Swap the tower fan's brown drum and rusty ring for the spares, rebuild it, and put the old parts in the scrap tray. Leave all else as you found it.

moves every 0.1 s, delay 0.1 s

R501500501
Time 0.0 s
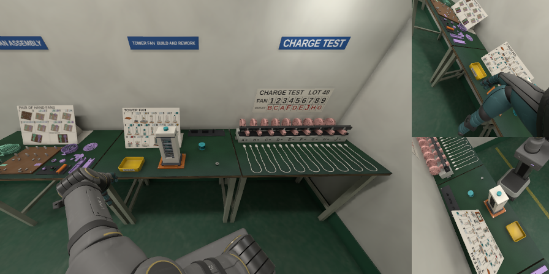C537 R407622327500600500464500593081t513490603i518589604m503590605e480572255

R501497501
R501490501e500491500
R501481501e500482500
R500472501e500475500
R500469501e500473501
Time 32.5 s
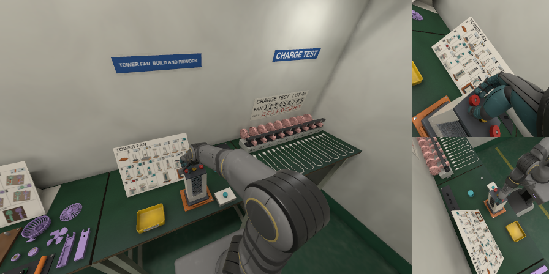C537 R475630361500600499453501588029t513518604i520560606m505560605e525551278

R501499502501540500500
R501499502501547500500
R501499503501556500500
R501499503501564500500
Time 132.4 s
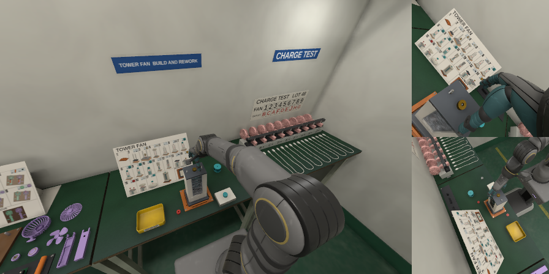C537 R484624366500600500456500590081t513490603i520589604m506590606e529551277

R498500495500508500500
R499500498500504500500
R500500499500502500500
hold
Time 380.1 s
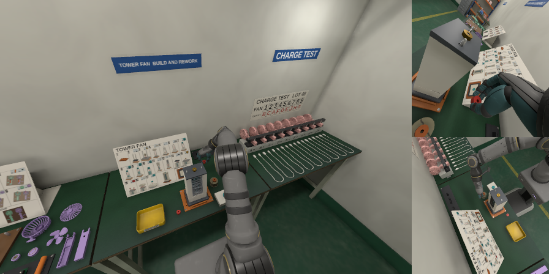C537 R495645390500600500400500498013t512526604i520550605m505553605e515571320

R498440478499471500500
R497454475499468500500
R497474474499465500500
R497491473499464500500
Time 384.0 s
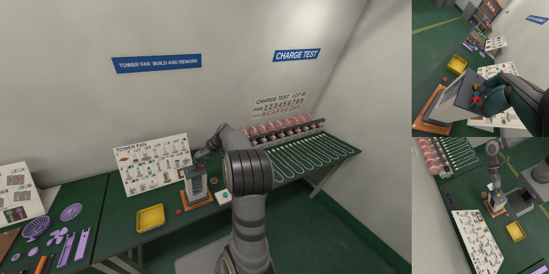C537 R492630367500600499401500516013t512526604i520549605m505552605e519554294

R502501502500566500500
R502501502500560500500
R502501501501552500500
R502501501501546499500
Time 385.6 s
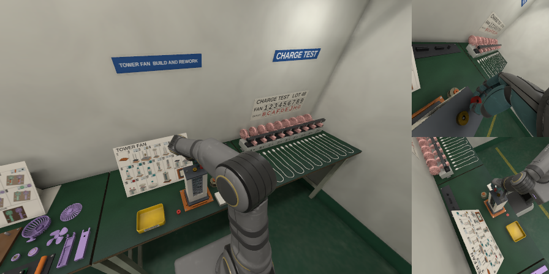C537 R492630368499600500590501544013t513525604i520549605m505552605e515554292

R502501499499567499500
R502501499499567499500
R501501499498567499500
R501501499498562499500
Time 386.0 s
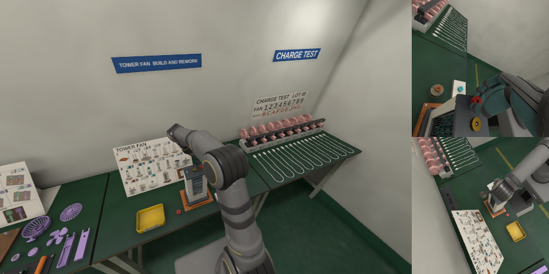C537 R493630367499600501590501456013t512525604i520549605m506552605e508565311

R500500499498542499500
R500500499498521500500
hold
hold
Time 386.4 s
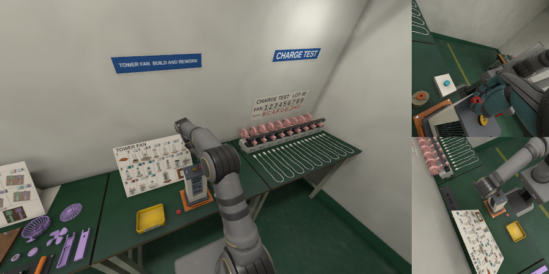C537 R493631367500600500568500426013t512525604i520549605m506552605e507569316

hold
R500500500500498500500t501509497i499496498m500496499
R500499500500496500500t500503500i500499500m500499500
R500498500500493500500t500499500i500501500m500501500
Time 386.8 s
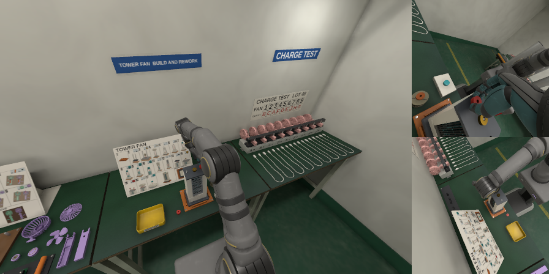C537 R493631367500600500569500428014t512524604i520549605m506553605e507569316

R500498500499489500500t500499500i500501500m500501500
R501498500500471500500t500498500i500502500m500502500e503490489
R501497500500452500500t500498500i500502500m500503500
R500497500500437500500t500494500i500508500m500506500
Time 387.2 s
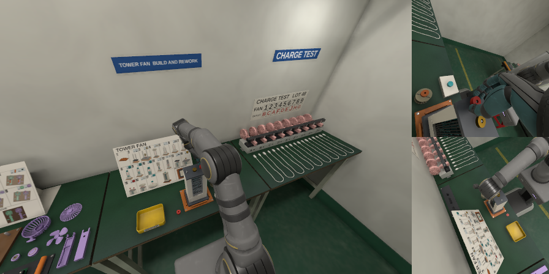C537 R493630367499600500587501451019t513522605i520552606m506555605e508566312

R500498500500432500500i500508500m500504500
R500499500500430500500m500503500
R500499501500430500500t500501500
R500499501500430500500
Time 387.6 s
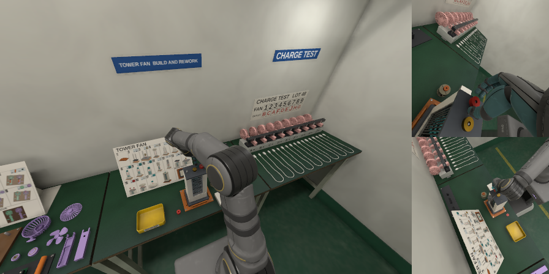C537 R493630367499600499595501531029t512517605i520560606m506559605e513556297

R500499500501431500500
R500499500501431500500
R500500499500433500500
R501499500500440500500
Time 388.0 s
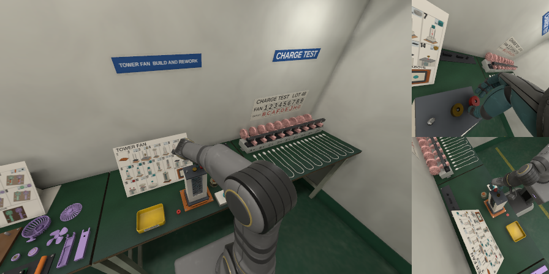C537 R492630367500600499541501591028t513519605i520560606m506560605e520551280

R501499501501449501500
R501499502501455501500
R500499502501458501500
R501499502500460501500
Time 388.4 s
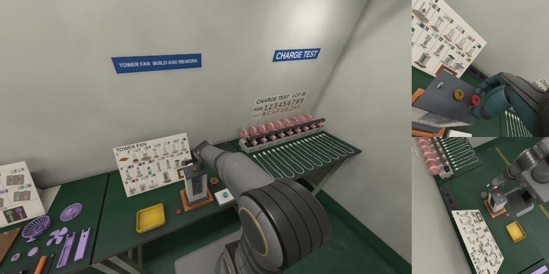C537 R492630367500600499483501599028t513519605i520560606m506560605e523551275

R501499502500460501500
R501499502500458500500
R500500501501453501500
R499499501501447501500
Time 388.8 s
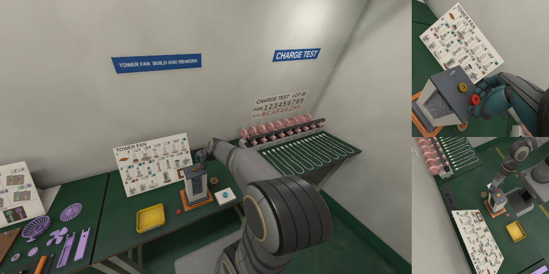C537 R492630367501600499444502583028t513519605i520560606m506560605e524551277

R499499501501440501500
R499498502501434501500
R500499501500431501500
R500500500499430501500
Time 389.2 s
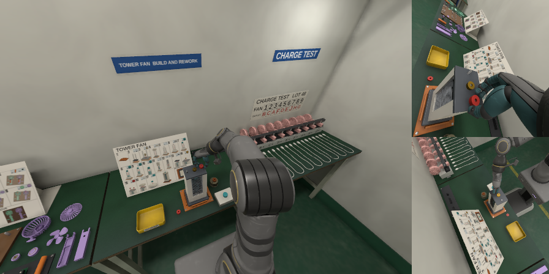C537 R492629367501600501401501515028t513519605i520560606m506560605e519554293

R501501500499430501500
R501501499499430500500
R501501500499430500500
R501502499499430500500
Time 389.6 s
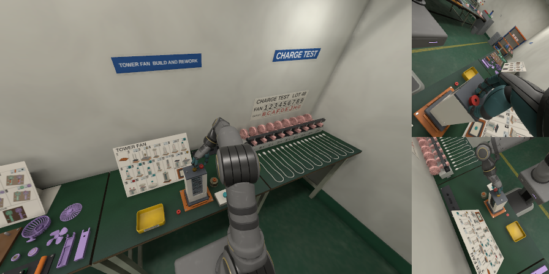C537 R492629367500600501423500436028t513519605i520560606m506560605e514563310

R501502500499431500500
R501502500499433500500
R501501501500450500500
R501501500500472499500
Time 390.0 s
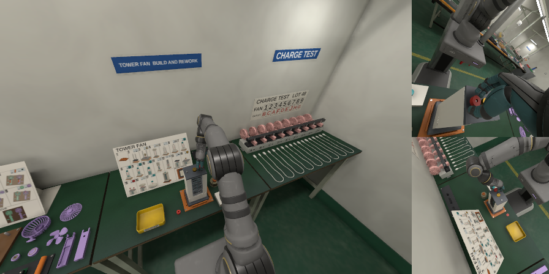C537 R492630367499600500490500400028t513519605i520560606m506560605e509571318

R501500500
hold
hold
R500500500500500500500t500503500i500497500m500498500
Rt500506500i500494500m500495500
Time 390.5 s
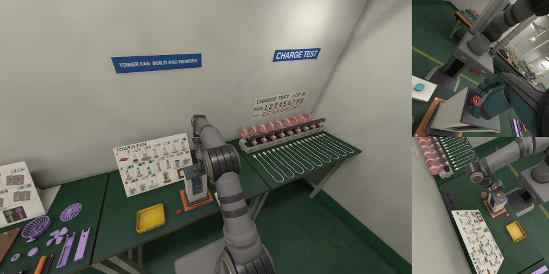C537 R493630367500600500499500400028t513519605i520560606m506560605e508571319

Rt500506500i500494500
Rt500505500i500494500m500495500
Rt500501500i500494500m500495500
Ri500494500m500495500
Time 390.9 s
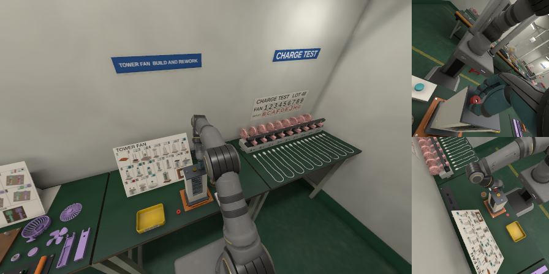C537 R492630367500600500499500400017t513524605i520553606m506555605e508571319

Rt500502500i500497500m500499500
Rt501508498i499497499m499498499
Rt501514496i499496498m499496498
Rt501517495i499493497m499494497
Rt501515495
R500499500500505500500t501515495i499492497m500493497
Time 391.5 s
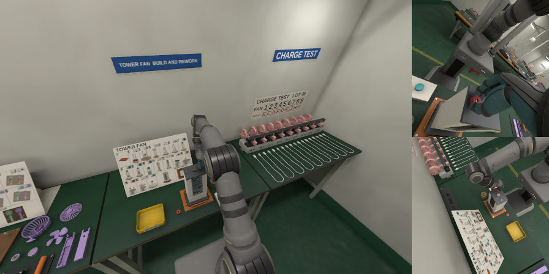C537 R492630367500600500499500400013t513526605i520550606m505552605e508571319

R500499500500511500500
R500499500500528500500
R500499500500545500500
R500499500500558500500
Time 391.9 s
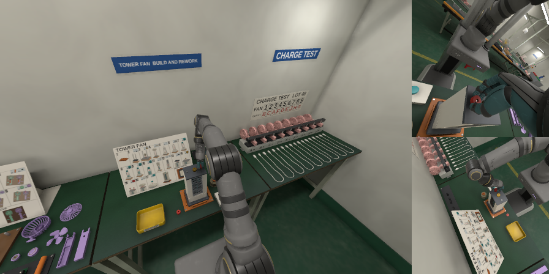C537 R492630367500600500471500404013t513526604i521549605m505553605e511569317

R500499501500562500500
R500499501500564501500
R500499501500564501500
R500499501500564500500
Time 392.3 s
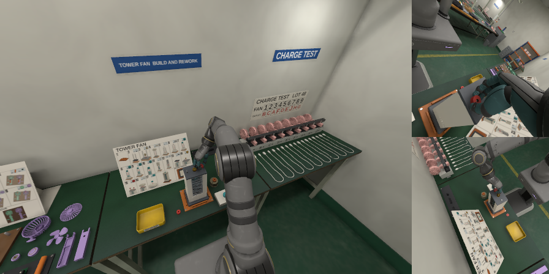C537 R492630367500600500413500451013t513526604i521550605m506553605e516561308

R500499501500564500500
R500499501500564500500
R501499501500564500500
R501500501500564500500
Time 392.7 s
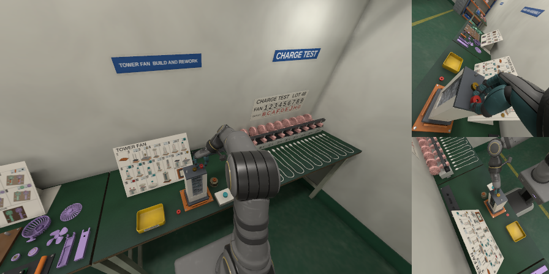C537 R492630367500600499403501525013t512526604i521550605m506553605e520553292

R501500502500564500500
R502500502501557500500
R502499502501549500500
R501499502501542500500
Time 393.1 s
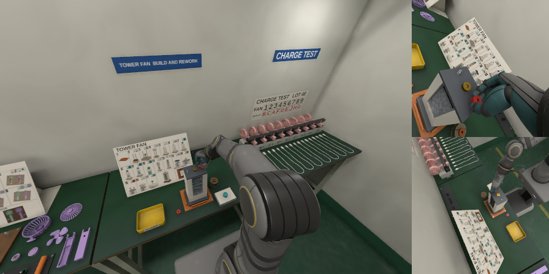C537 R492631367500600499443501582013t512526604i521550605m506553605e524551278

R501499501501540500500
R500500501500538499500
R501500501500539499500
R502500502500541499500
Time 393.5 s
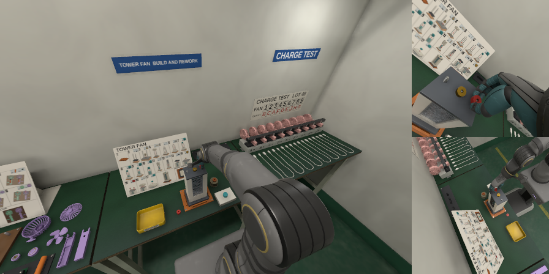C537 R492631367500600499486501599013t512526604i521550605m506553605e523551275

R502500502501549499500
R502499502501556500500
R502499502501562500500
R503499502501564500500t503514496
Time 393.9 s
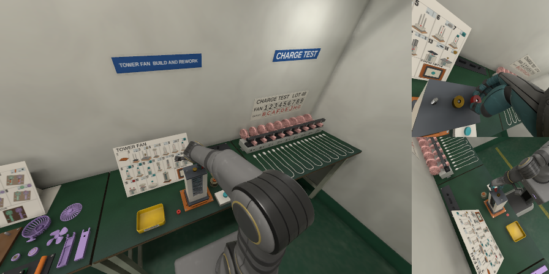C537 R492630367499600499547501588013t513526604i521550605m506553605e520552282

R502500501501564499500
R502500501500564499500
R501500500500564499500
R502500500500565499500
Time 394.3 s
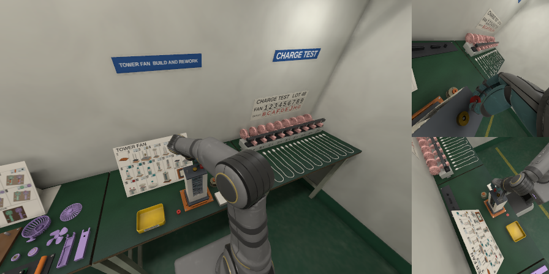C537 R492630368499600500592501540013t514525605i521549605m505552605e515555294

R502499499500565499500
R502499499499565500500
R501500499499564500500e494526536
R501500499499559500500t501516495
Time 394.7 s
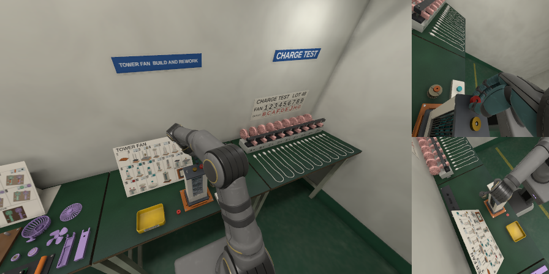C537 R493631367500600500589500455013t514525605i521549605m505552605e509565312

R501499500499541500500
hold
hold
hold
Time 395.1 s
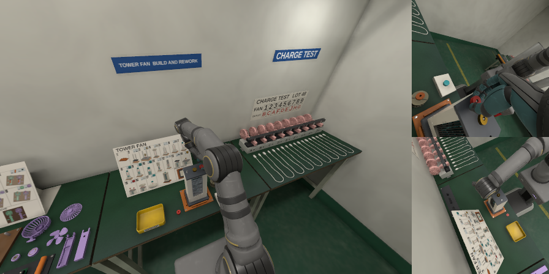C537 R493631367500600500568499427013t513525605i521549605m505552605e509569317

hold
Rt502515496
R501499499500498500500t501507498i499497499m500497499
R501499499500496500500t500499500i500501500m500501500
R501499500500494500500
R501498500500489500500t500499500i500502500m500502500
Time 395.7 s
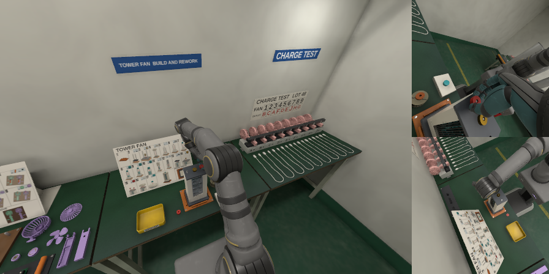C537 R493631367500600499569499428015t513524605i521550605m506552605e509569317

R501498500501471500500t500499500i500502500m500503500
R500497500501452501500t500498500i500504500m500504500
R500498500500438501500t500495499i500508500m500505500
R500498501500432500500t499495499
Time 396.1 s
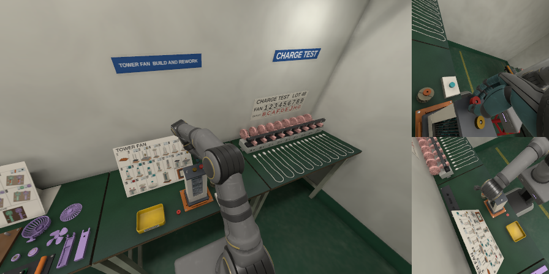C537 R493630367499600500591501460021t513521605i521553605m506556605e509564309

R500499501500430499500t499498499
R500499501501430500500i499502500m500501500
R500499500500430500500t500501500
R500499500500431500500
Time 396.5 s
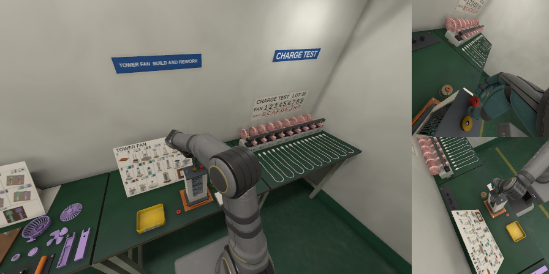C537 R493630368499600500591501541028t512518604i520559605m506559605e515555293

R500499500500431500500
R500500500500432500500
R500499500501440501500
R501499501501449501500
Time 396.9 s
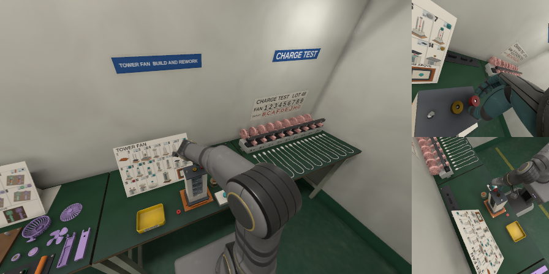C537 R492630367501600498531501595028t513519604i520560605m506559605e521551278

R501498501501455501500
R501499502500458501500
R501499502500460501500
R500499502500460501500
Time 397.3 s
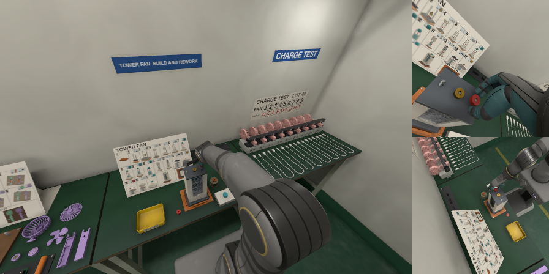C537 R492630367501600499483501599028t513519604i520560605m506559605e523551275

R500499502501458501500
R500499501501453501500
R499499501501447501500
R499499501501440501500
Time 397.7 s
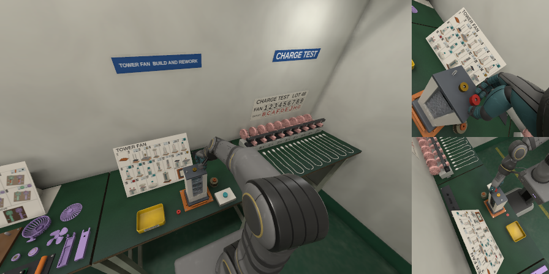C537 R492630367501600499438501578028t513519604i520560605m506559605e524551279

R499499502501434501500
R500499501500431501500
R501500500499430501500
R501501500499430501500
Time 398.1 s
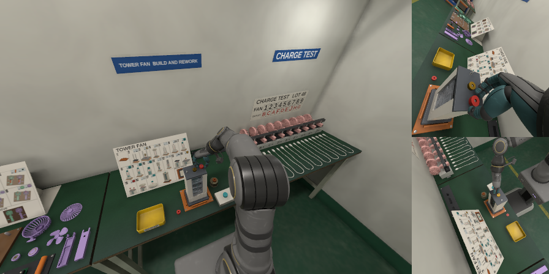C537 R492630367501600501400501505028t513519604i520560605m506559605e518556298

R501501499499430500500
R502501500499430500500e483530543
R501502500499431500500
R501502500499431500500
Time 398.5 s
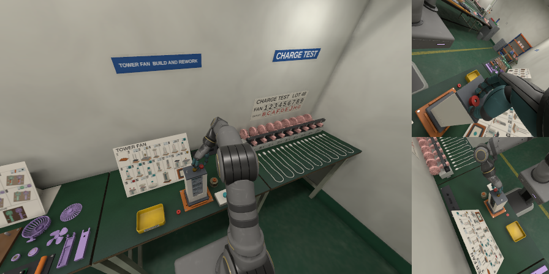C537 R492630367500600501423500436028t513519604i520560605m506559605e515563310

R501502500500432499500
R501501500500449499500
R500501500500472499500
hold
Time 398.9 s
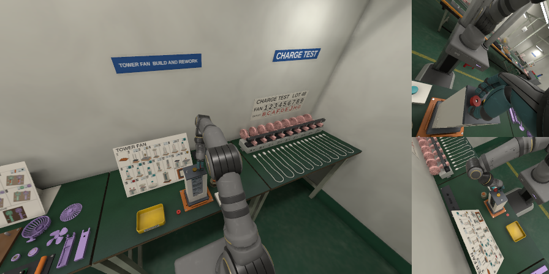C537 R493631367500600500495500400028t513519604i520560605m506559605e509571318

hold
hold
R501499500500500500500t500501500i500499500m500498500
Rt500504500i500495500m500495500
hold
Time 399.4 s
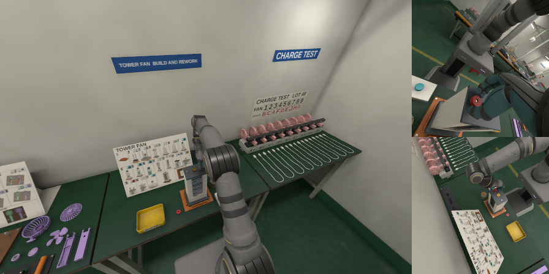C537 R492631367500600500499500400028t513519604i520559605m506559605e508571319

Rt500504500i500495500m500495500
R500500501t500503500i500495500m500495500
Rt500503500i500495500m500495500
Rt500504500i500495500m500499500
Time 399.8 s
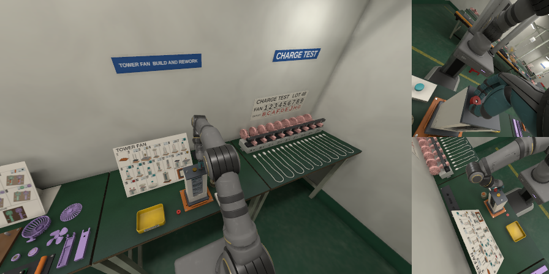C537 R493631367500600500499500400017t513523604i520552605m506553606e508571319

Rt500499500i500495500m500500499
Rt500503499i500498499m500496498
Rt501508498i499497498m499493498
Rt501511497i499496498m499493498
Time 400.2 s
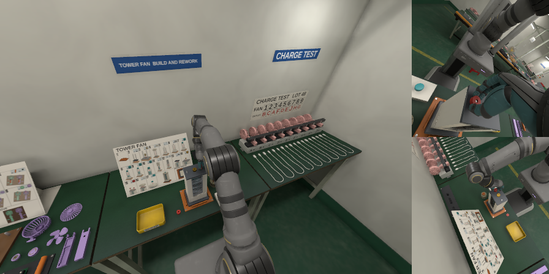C537 R492631367500600500499500400015t513524604i520550606m506553605e508571319

R501500500500505500500t501509498
R500500500500511500500t500508498
R500500500500528500500
R500500500500545500500m500495498
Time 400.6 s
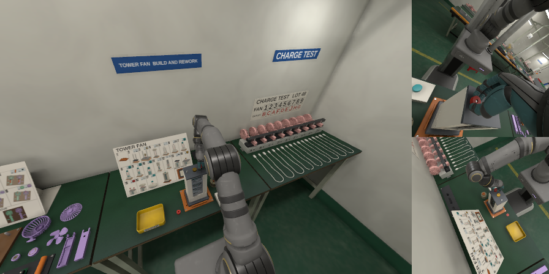C537 R492631367500600500486500401014t513524604i520550605m505552605e509570318

R500500501500557500500
R500500501500562500500
R500500501500564500500t501510498m500494498
R500500501500565501500t501511497i499495498m500493497
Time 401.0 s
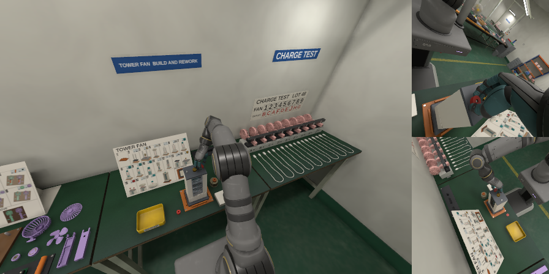C537 R492631367501600500425501434014t513525604i520550605m505552605e515563311

R500500502500565501500t501512496
R500500502500564501500
R501500502500564500500
R501500501500564500500i499494498
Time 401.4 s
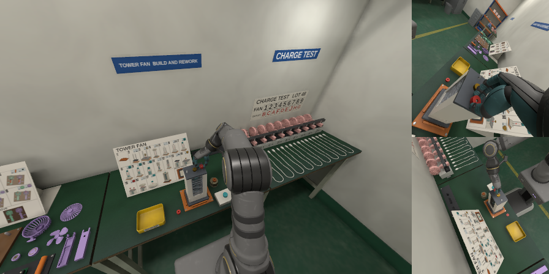C537 R492631367500600500400500506013t513525604i520550605m506552605e519555296

R501500501500564500500
R501500501500563500500
R502500501500557500500
R502500502501549500500
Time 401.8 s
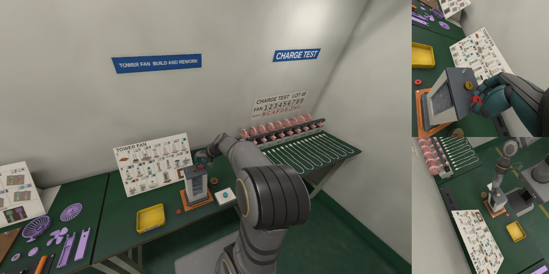C537 R492631367500600499426501567013t513526604i520550605m506553605e523552284

R501500502501542500500
R501500501501539499500
R501500501500539499500
R501500501500539499500
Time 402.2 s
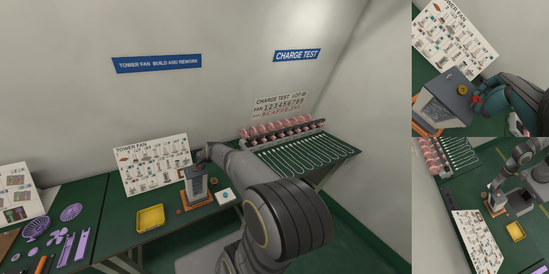C537 R492631367500600499469501595013t513526604i520550605m506553605e524551276

R501500502500541499500
R502500502500548499500
R502500502501555499500
R502500502501561499500
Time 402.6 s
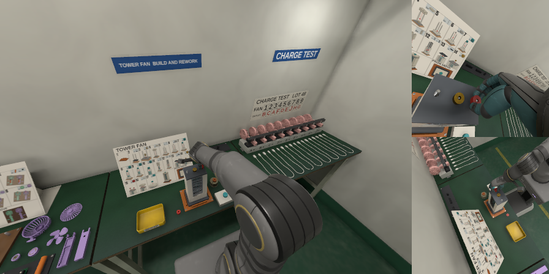C537 R492631367499600499529502596013t513525604i520550605m506552605e521551278

R502499502501564498500
R502500502500565498500
R502500501500565498500
R502500500500565499500
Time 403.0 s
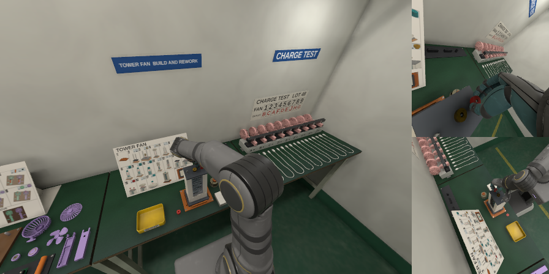C537 R492631367499600500588501548013t513525604i520549605m506552605e515555294

R502500500500564499500
R502500500499564500500
R501500499499564500500
R501500499499564500500
